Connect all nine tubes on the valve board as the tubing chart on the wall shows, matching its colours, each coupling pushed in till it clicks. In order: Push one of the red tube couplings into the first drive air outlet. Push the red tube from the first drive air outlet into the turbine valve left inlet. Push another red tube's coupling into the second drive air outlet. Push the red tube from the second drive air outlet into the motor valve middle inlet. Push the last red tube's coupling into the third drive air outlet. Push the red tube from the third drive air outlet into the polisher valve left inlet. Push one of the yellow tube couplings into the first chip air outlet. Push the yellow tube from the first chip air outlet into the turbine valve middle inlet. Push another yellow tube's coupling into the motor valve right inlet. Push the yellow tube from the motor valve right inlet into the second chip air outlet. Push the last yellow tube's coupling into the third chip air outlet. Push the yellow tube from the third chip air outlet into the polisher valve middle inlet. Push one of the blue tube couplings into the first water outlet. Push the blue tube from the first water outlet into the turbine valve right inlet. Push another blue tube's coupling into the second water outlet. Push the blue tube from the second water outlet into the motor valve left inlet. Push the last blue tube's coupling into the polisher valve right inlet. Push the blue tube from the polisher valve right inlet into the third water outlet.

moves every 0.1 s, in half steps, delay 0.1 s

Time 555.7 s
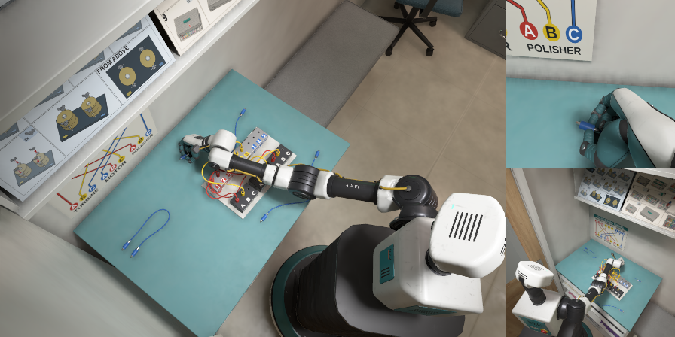C566 R450818405458585468438499579001t518533606i519555609m507544568r490540560l479539555e556770362

R504496498m500500497r500501497l500501498
R504480498
R504456498m500500497l500501498
R499420494t499501498i501494496m500501498r499501499
R498394488499498498500t499499499i501495497r499502500l500501499
R496374475499494498500m500501501l500501501
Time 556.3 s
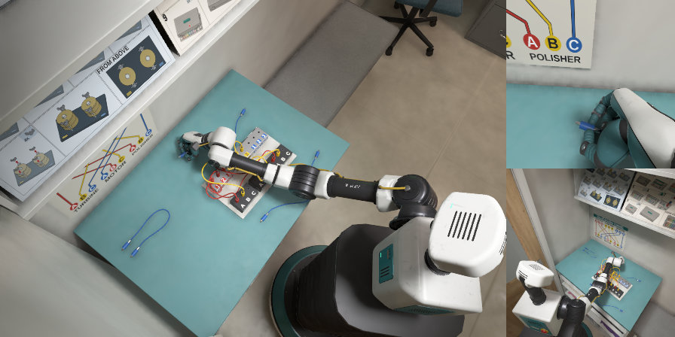C566 R450811405458585468439500579001t518534606i518556609m507544564r490541557l479540552e557771362

R496364468498490496500i501494497m500500502r500501501
R497364461496490497500t500502499r500500501
R498362458497490499500i501494497
R499366453498488501500t500504498m500500499r500500499l500500499
R500366445498488501500t501504498i502493496m500501498r500501498
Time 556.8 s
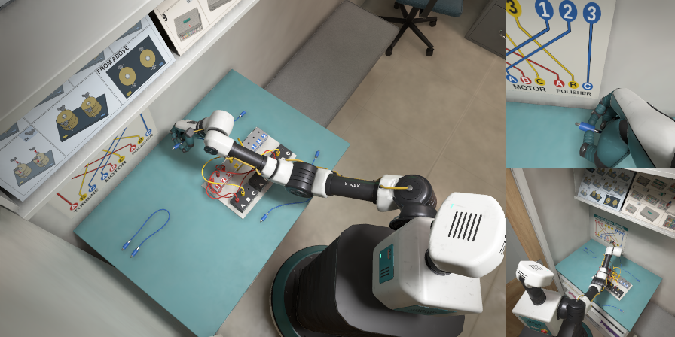C566 R449780397462585464434502575002t517532606i519555608m507544565r490542558l478541553e553765362

R498370437497488504500t501504497
R493374429497488504500
R490382422496488505500t500502498i500493496m500500499
R487388416497488506500t500500499i499495497
R488398418497488506500m500499501r500499501l501500501
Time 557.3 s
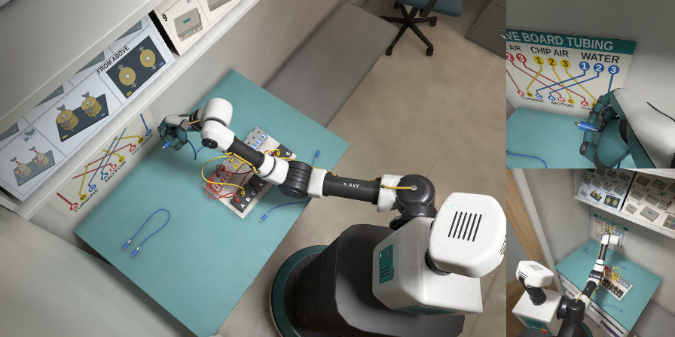C566 R447749381463583459426501568002t518533606i520555609m507545563r490543556l478541552e545752356

R489408424497490506500t500500499m500499503r500499502
R492426438496492505500l501499502
R495444453497494504500i501496498
R497468474498496501500
R501484488
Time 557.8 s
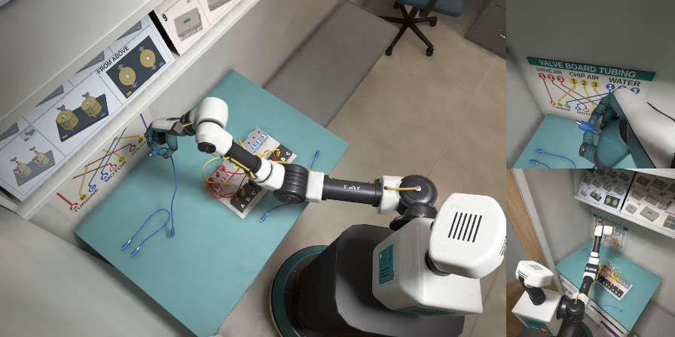C566 R444729365463580453421500562002t518532606i519554608m507544566r490542558l479540553e540741348

R503494496
hold
hold
hold
hold
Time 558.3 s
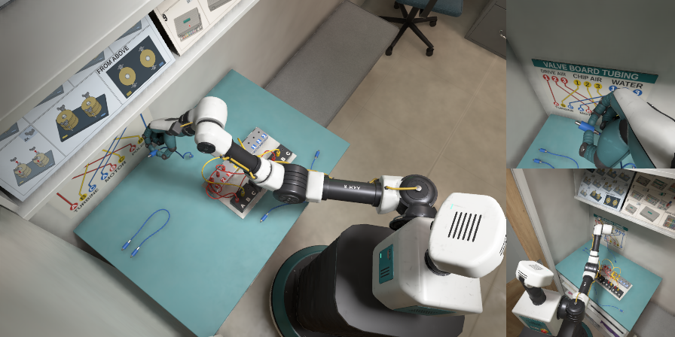C566 R444727363463580453421500561002t518532606i519554608m507544566r490542559l479540553e540739348

hold
hold
hold
hold
hold
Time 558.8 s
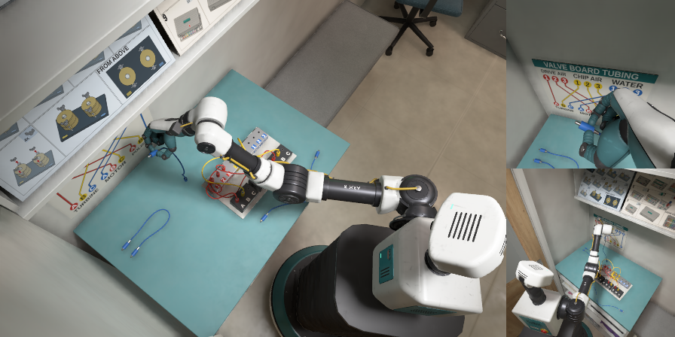C566 R444727363463580453421500561002t518532606i519554608m507544566r490542559l479540553e540739348

hold
hold
hold
hold
hold
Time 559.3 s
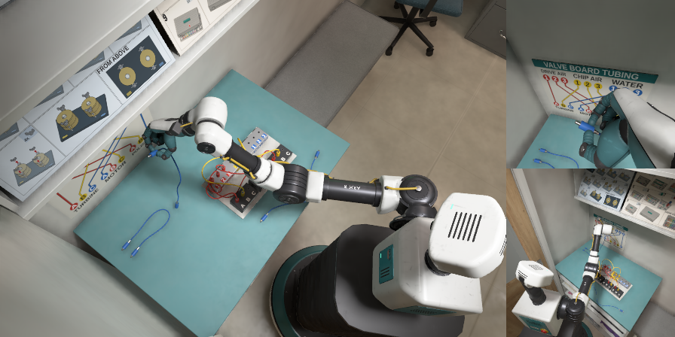C566 R444727363463580453421500561002t518532606i519554608m507544566r490542559l479540553e540739348

hold
hold
hold
hold
hold
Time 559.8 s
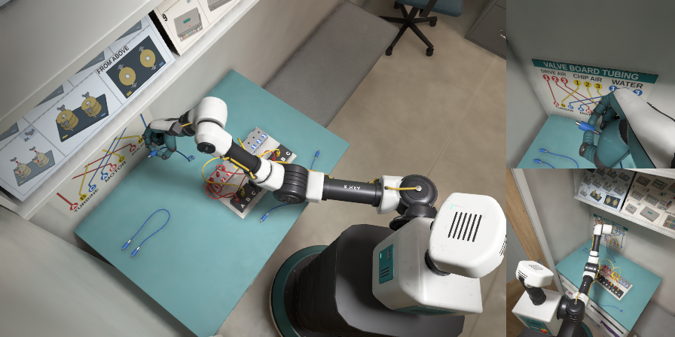C566 R444727363463580453421500561002t518532606i519554608m507544566r490542559l479540553e540739348

hold
hold
hold
hold
hold
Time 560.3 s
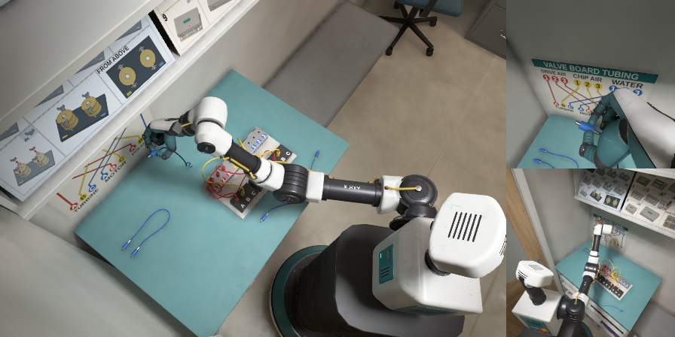C566 R444727363463580453421500561002t518532606i519554608m507544566r490542559l479540553e540739348

hold
hold
hold
hold
hold
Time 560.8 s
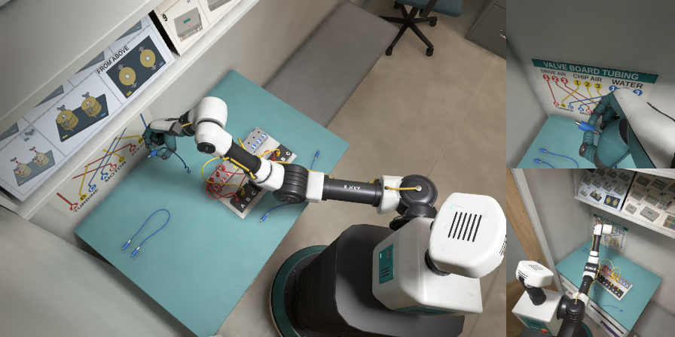C566 R444727363463580453421500561002t518532606i519554608m507544566r490542559l479540553e540739348

hold
hold
hold
hold
hold
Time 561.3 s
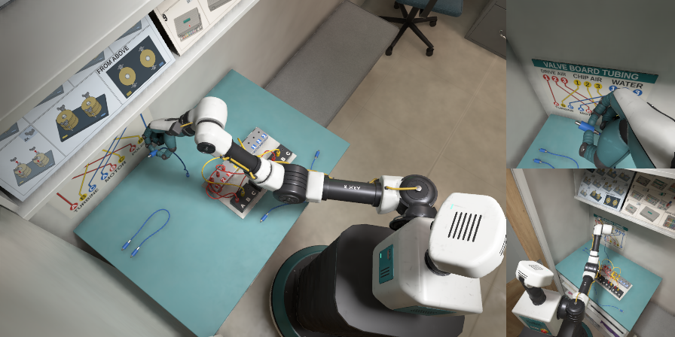C566 R444727363463580453421500561002t518532606i519554608m507544566r490542559l479540553e540739348

hold
hold
hold
hold
hold
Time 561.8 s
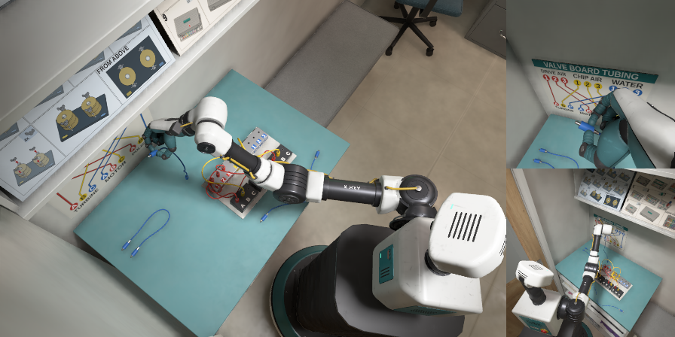C566 R444727363463580453421500561002t518532606i519554608m507544566r490542559l479540553e540739348

hold
hold
hold
hold
hold
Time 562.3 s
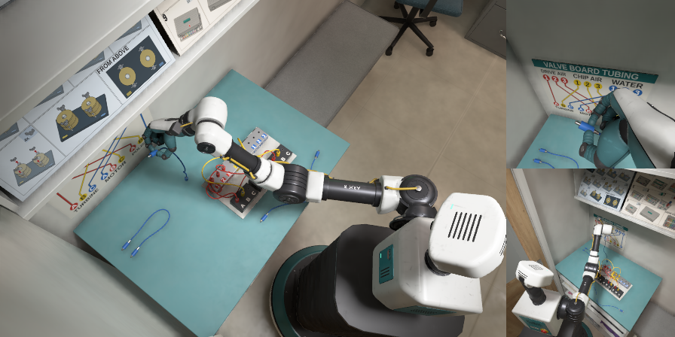C566 R444727363463580453421500561002t518532606i519554608m507544566r490542559l479540553e540739348

hold
R490504507514514501500
R478512519531526504500
R470518521546532505500t500502498m500500501r500500501
R472516520557530505500
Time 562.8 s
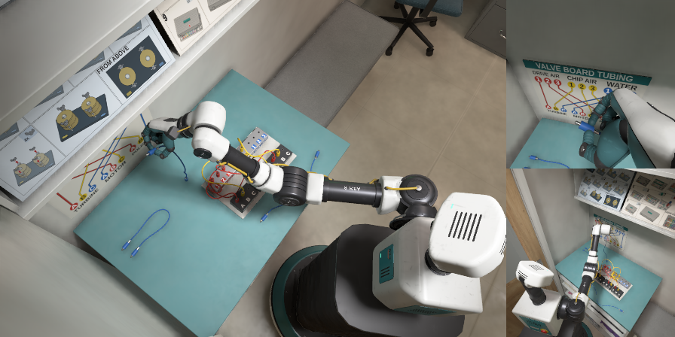C566 R442729366459584463426494567002t518532606i519554608m507544566r490542559l479540553e540740345

R476514511566524505500t500503498i501495497m500500499r500500499l500501499
R480514504570514503500t500504498m500500498r500501498
R482520496570502499500i501494497m500500497r500501497l500501498
R485526492570494494500t500504497i501493496m500501498
R491536491569486488500
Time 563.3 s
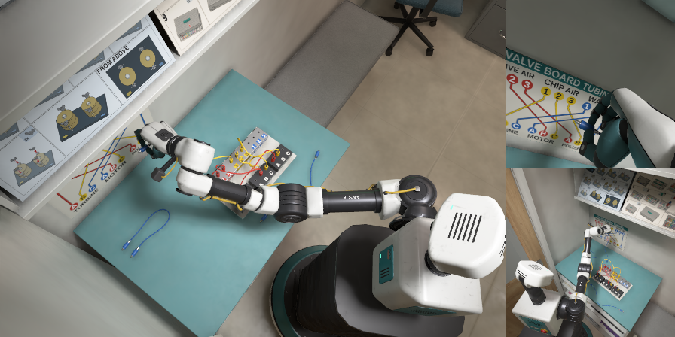C566 R435734371455587517438455564001t518533606i519555609m507544565r490543557l478541552e540744334

R495544491564480484500
R504548500558478480500m500500499
R515550510549476478500
R530554527539476475500t499501498i500495497
R542558541532474471500t499500499i500496498m500500501
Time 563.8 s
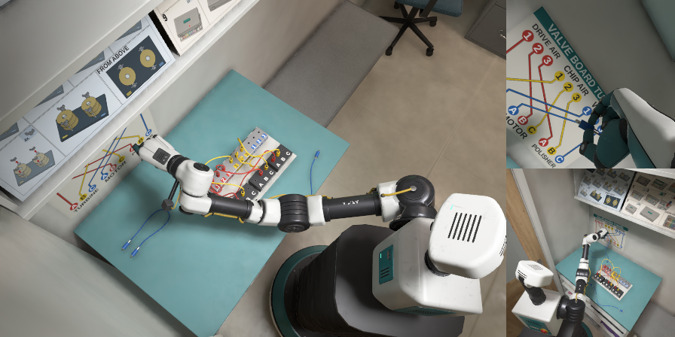C566 R434745373460575553423442524002t519533606i519555609m507545563r490543556l478541551e544756331

R560564556527470470500m500499502r500499501l500500501
R576570566521466468500m500499503r500499502l501499502
R587574573519462467500i501496498
R591570576517458468500t500502498i501495497
R590560579517452468500m500501500r500500499l500500499
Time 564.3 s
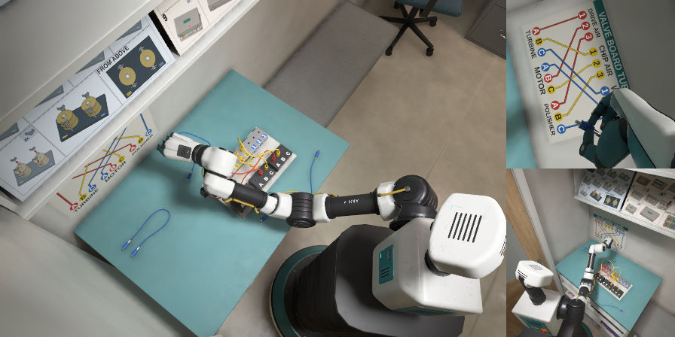C566 R450762387463572559408462490002t518532606i519555609m507544565r490542558l479541553e554775342

R589550581515446469500t500503498i501494497m500501499l500501499
R585536582513440470500t499504497i501493496m500501498r499501498
R579524580510438472500l500501499
R576510577504438478500
R575502576500442484500t500504497
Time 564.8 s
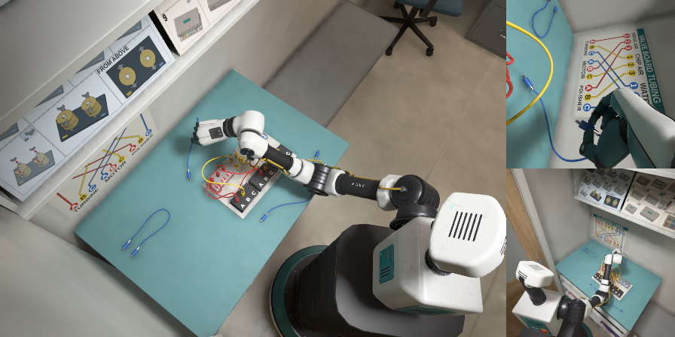C566 R471774407456574550418489444002t518533606i519555609m507545564r490543557l478541552e573781374

R576500573497444490500m500500499r500500499l500500499
R577500568495444498500
R580504564494444506500
R580510548493442513500
R578518526495438521500
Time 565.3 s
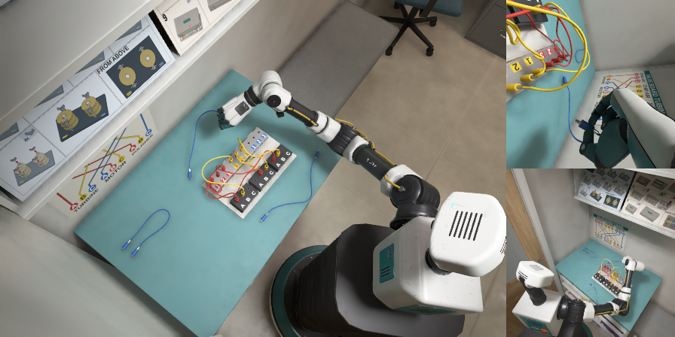C566 R489776424441577524454493412002t519533607i519555609m507545563r490543556l478542551e593766402

R569528497498436526500
R560536477502438529500
R548542463502444529500
R540544460504450528500
R531538465502460524500
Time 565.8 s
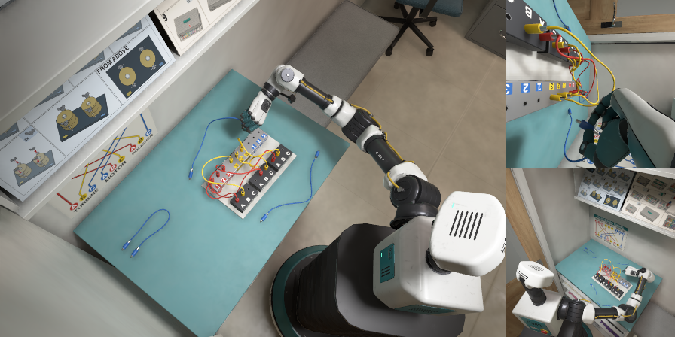C566 R504784421423562488506489401002t519533607i519555609m507545563r490543556l478542551e603760409

R523530472501470520500
R514514483499484512500t498502497i501493496
R507504492500494504500t498500498i501495497
Ri501496498m499499502r500500501l501500501
Rt499500499i501495498m499499503r500500502l501499502
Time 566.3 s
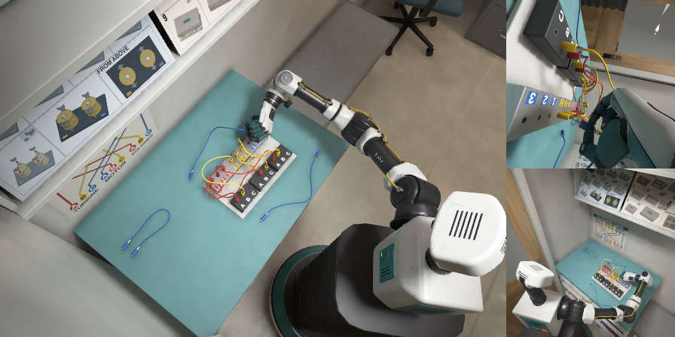C566 R508790415419551471529493405002t518533606i519555609m507545563r490543556l478542551e603762407

Ri501496498r500499503
Rm500500502l501499502
hold
hold
hold
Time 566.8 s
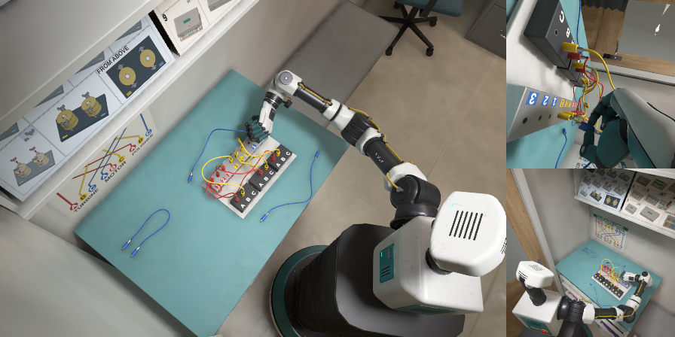C566 R508790415419551471529493405002t517532606i519554609m506544566r490542559l479540553e603762407

hold
hold
hold
hold
hold
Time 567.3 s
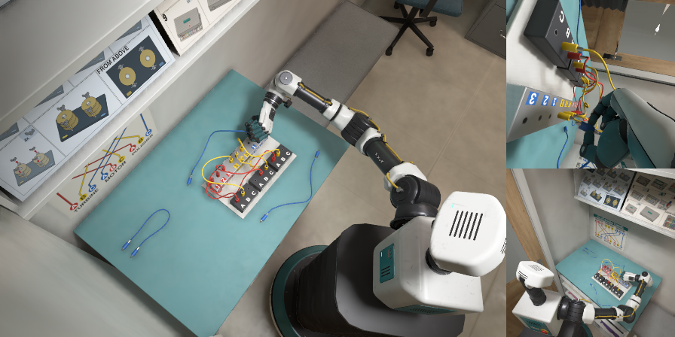C566 R508790415419551471529493405002t517532606i519554609m506544566r490542559l479540554e603762407

hold
hold
hold
hold
hold
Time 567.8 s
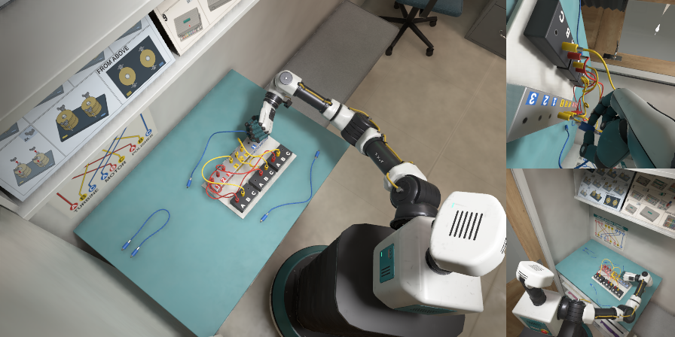C566 R508790415419551471529493405002t517532606i519554609m506544566r490542559l479540554e603762407

hold
hold
hold
hold
hold
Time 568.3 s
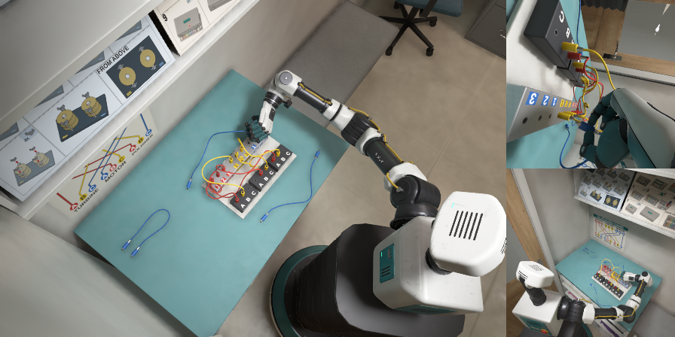C566 R508790415419551471529493405002t517532606i519554609m506544566r490542559l479540554e603762407

hold
hold
hold
hold
hold
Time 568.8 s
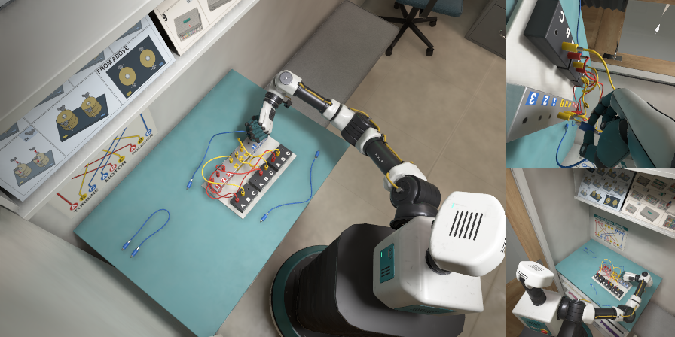C566 R508790415419551471529493405002t517532606i519554609m506544566r490542559l479540554e603762407

Rt501501499m500500501
R503494496502500499500
R501488497505500488500
R502482499507500478500
R501476497508502473500
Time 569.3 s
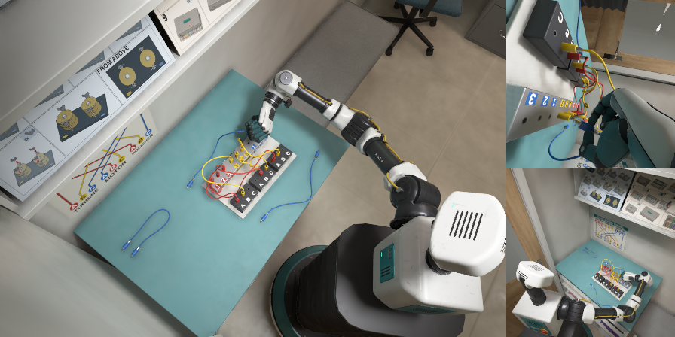C566 R509790415421554472529493405002t518532606i519554608m506544567r490542559l479540554e602762407

R501478497510502472500
R501484497
R501490497502500492500
hold
hold
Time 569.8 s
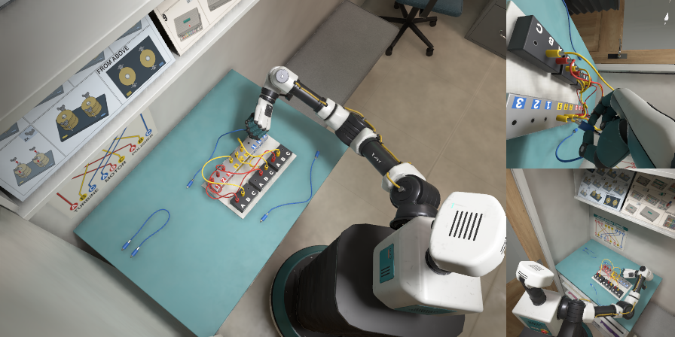C566 R509787416431568476527493404002t518532606i519554608m506544567r490542559l479540554e597761406

hold
R503498496500512509500
R504500495500526516500
R507498496498532522500t500502499
R507496496496534522500t500503499i500496498m500500499
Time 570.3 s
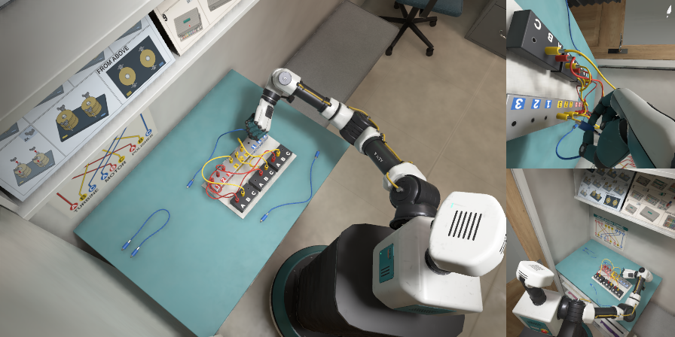C566 R508787416428566479523494403002t518532606i519554608m506544567r490542559l479540554e604761408

R504496495496534522500t500503498i501495497m500500498r500501499l500501499
R503498496497532520500t500503498i501494497r500501498
R503498496498520513500t500504497i501493496m500501498l500501498
Rm500501498r500501498
R499498498501502502500i501494496
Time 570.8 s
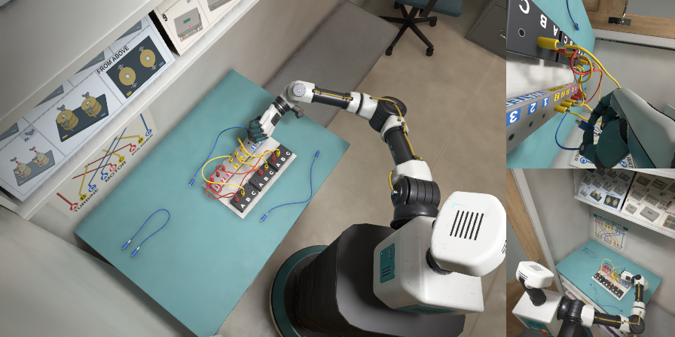C566 R509787416415552500495493400002t518533607i519555609m506544565r490543558l478541552e623748415

R499498498t499501498i501496497
Rt499500499i501496498m500499501r500499501l500500501
Rm500499502r500499502
R501500497501494502500m500499503l501499502
R501510497506482506500
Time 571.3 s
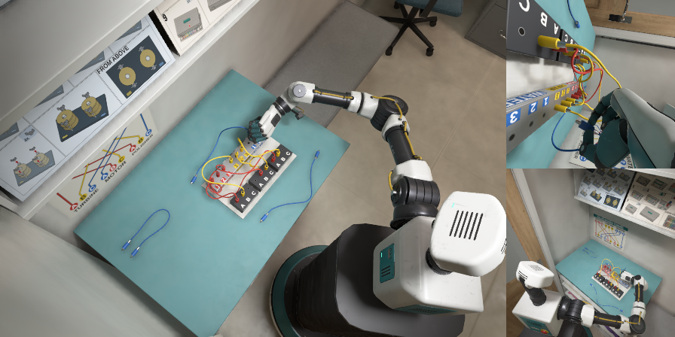C566 R509787416414552501494493400002t518532607i519555609m506544564r490542558l478542552e623748415

R499520498509472509500
R497526499512468509500
R496526497512466509500t500501498r500500501
R498526496512466509500t500502498i501495497
R498526496508472507500t500503498m500501499r500500499l500500499
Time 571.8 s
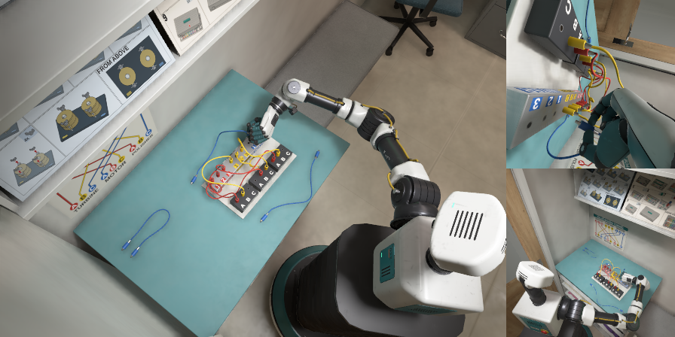C566 R508792416412546486516501401002t518532606i519555609m506544566r490542559l479541553e614760410

R500528496i501494496m500501498r500500498l500501498
R501526497503496501500i501495497r500501498
Rt499500499i500496498r500500499
Rm500500501r500500501l500500501
R503496496
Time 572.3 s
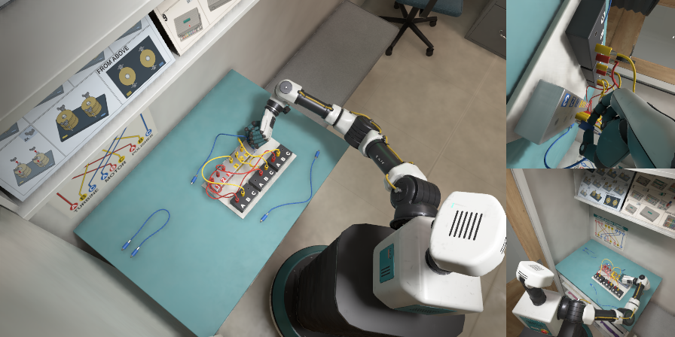C566 R508799415413544476529505404002t518533606i519555609m506545565r490543557l478541552e606766406

Rt500501499m500499502l501499502
hold
R502500495
R501504493
R501504493
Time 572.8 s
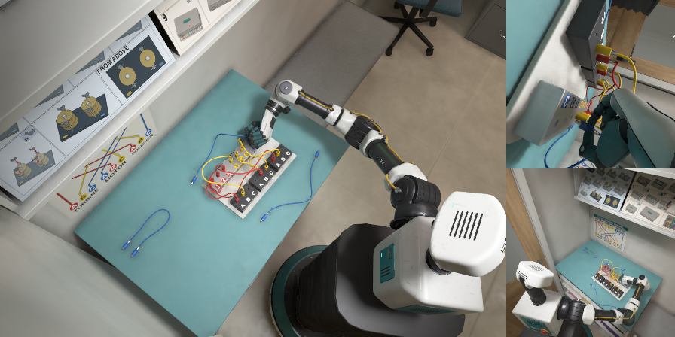C566 R508799415413544477529505404002t518532606i519554608m506544566r490542559l479540554e607766406

R502502495
R503502496
R504504498
R507504501
R513502502
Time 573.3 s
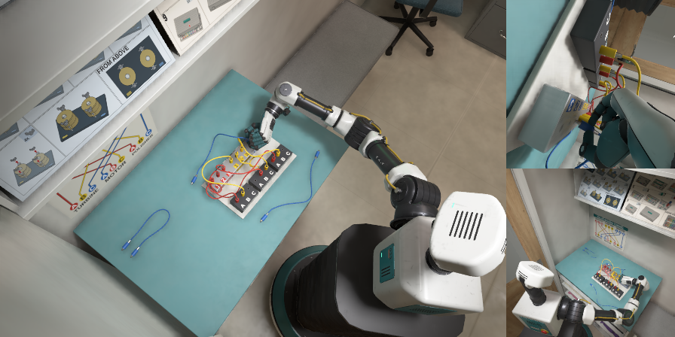C566 R508801415413544477529505404002t518532606i519554608m506544566r490542559l479540554e607766406

R512500501
Rt500502499i501496498
Rt500503498i501495497m500501499
Rt500502499i501496498l500500499
Rt500502498i501495497
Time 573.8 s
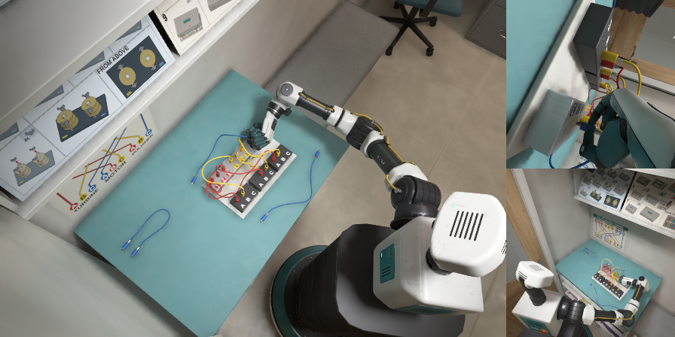C566 R509802415413544477529506404002t518532606i519555609m506544566r490542559l479540554e608766406

R502498499t501507496i502490494
R504500503t502514492i504484489
R504500503t503522486i506477482r500500499
R504502503t503523483i506475479m500500499l500501499
R502506504t504525482i507473478m500500498r499501498
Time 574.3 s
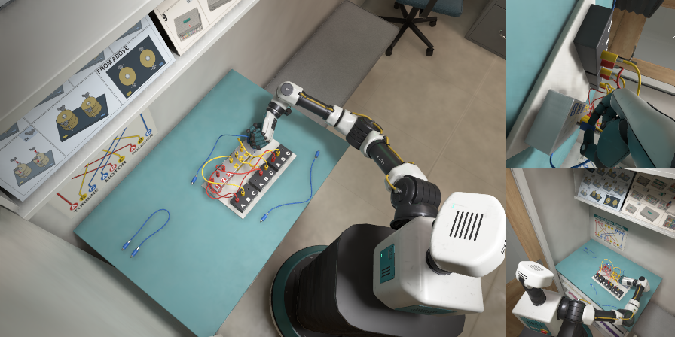C566 R509802415413544476529505404002t518533607i518555609m506545565r490542558l479540553e608766406

R500510504i507473477l500501499
R500514504t504524483
R500520504i507472476r500500499
R501522506
R502522508
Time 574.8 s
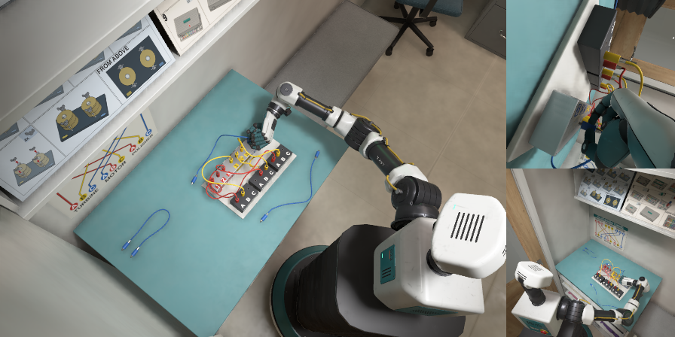C566 R509803416413543476529505404000t517535606i518556610m506545563r489543557l478542551e606767406

R502522508
R502518508
R501516506
R497516504
R496516505
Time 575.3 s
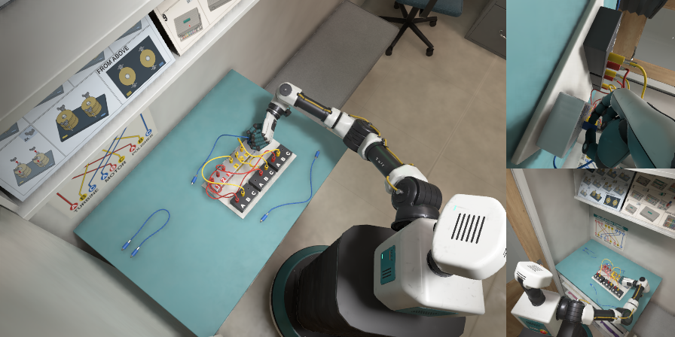C566 R509804416413543476529505404000t516535606i518557610m506545563r490543556l478542551e605767405

R497516504
hold
hold
R500506504t503514492i504482489
R499498503t500501499i500498499
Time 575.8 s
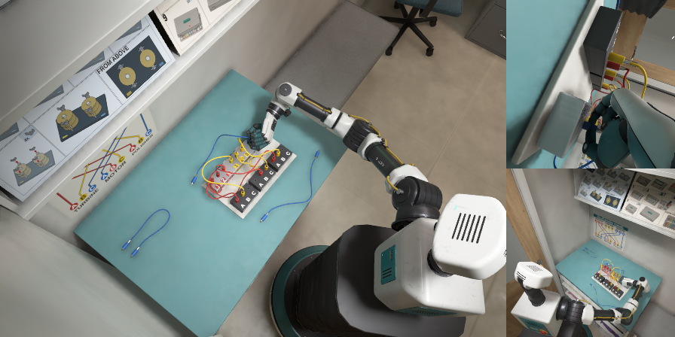C566 R509804416413543476529505404000t516536606i518557610m506545563r490543556l478542551e605768405

R497494504502500499500t500498500i500502500
R502492504t500495501i500504500
R522486507t500491501i499510499m500499502r500499502l500499501
R546478514t501493500i499511497m500499506
R567468536i499507497r500498506l501498505
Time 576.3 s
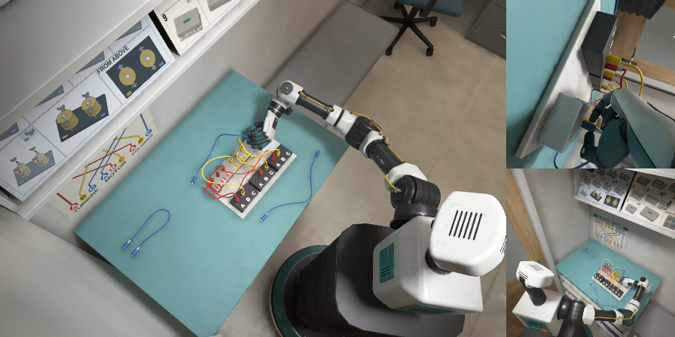C566 R512803418414544477529505404010t516529607i518564610m506544565r490542557l478541552e607766406

R573458560499500498500i500501499m500500506r500500504l500500504
R562434569497506490500m500500505r500499503l501499503
R540406562494512480500m500500504r500500502l500500502
R512384548489522467500i500499500r500500502
R489370538484530457500m500500501r500500502l500500502
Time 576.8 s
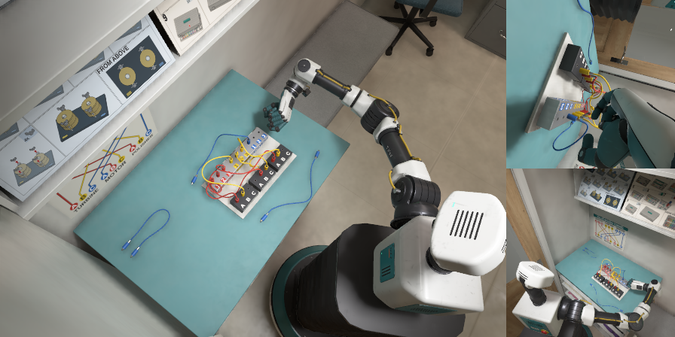C566 R525788433417551480523500403014t517526606i517568608m506543573r490541563l478540557e617752414

R466374516479538452500m500500501r500500502
R445384495475544454500l501500502
R421408467475546457500r500500502
R401426447474548460500r500499501
R389446433476552463500r500499501
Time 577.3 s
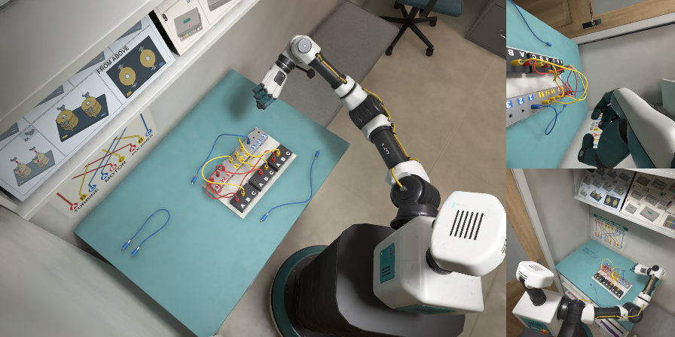C566 R516764435435576491490480402014t517527606i517567608m506543574r490541565l479539559e606747414

R383462427475556466500
R387480425477556469500
R389494425478558471500
R394506425477560474500
R401516426478562476500
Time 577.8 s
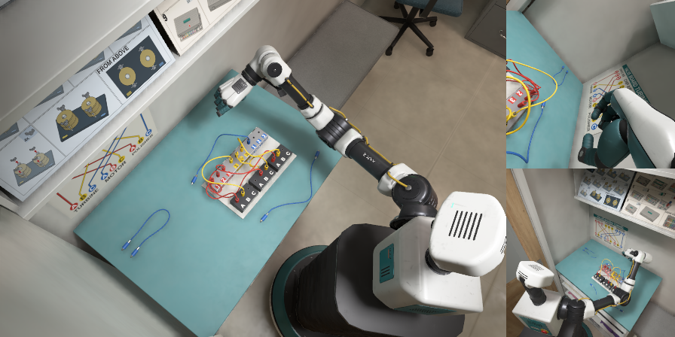C566 R486757417461592498437472428014t517527606i517567608m506543574r490540566l479540559e579755401

R408526427480562479500
R416534427481564481500
R425540432482566483500
R434546436483566482500
R448554442486566483500
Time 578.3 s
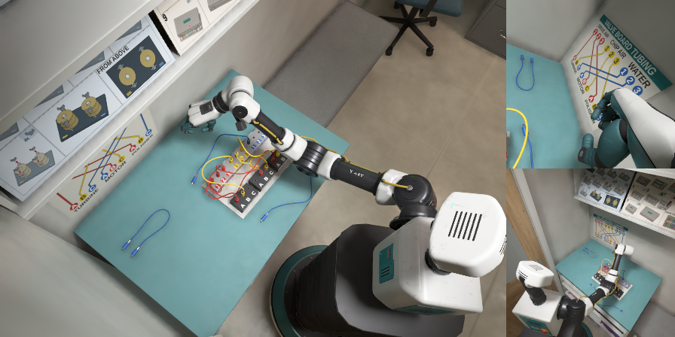C566 R465764400477597497405477477014t517527606i517567608m506543574r490540566l479540559e560762379

R460560447488566482500
R474568452491566482500
R484574458492566481500
R498584462497566481500
R507588462497566481500
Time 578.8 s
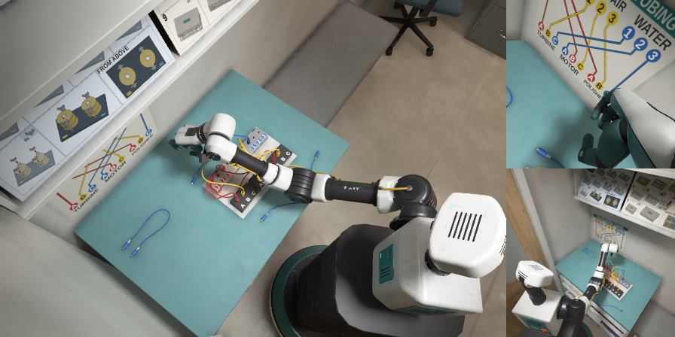C566 R457780389490599495406493534014t517527606i517567608m506543574r490540566l479540559e552766358

R514590463500562484500
R518586465503556489500
R517572468505546493500
R515556474504536495500
R509530484504520498500
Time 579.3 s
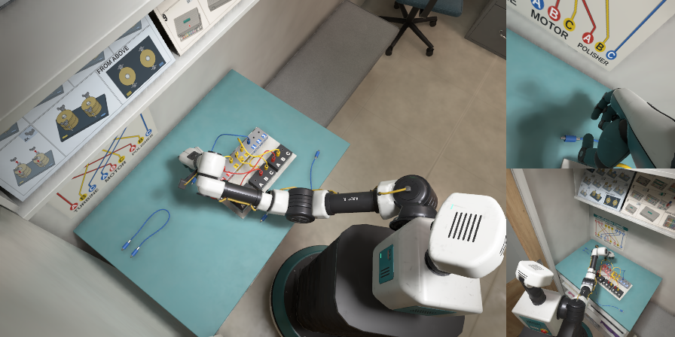C566 R460798382499600498430500571014t517527606i517567608m506543574r490540566l479540559e552771343

R507512492
hold
hold
hold
hold
R502518499499502498500
